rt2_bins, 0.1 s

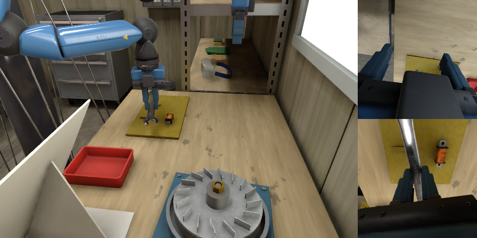R 360 -38 82, 1 0 -100, 98 21 1, 19. L 617 165 254, 0 0 -100, 0 -100 0, 94. Base. Camera 562 -695 424, -15 85 -50, 99 16 -2

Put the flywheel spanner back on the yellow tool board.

0 122 145 126 128 128 116 254 128 128 128 128 128 128 0 128 128 128
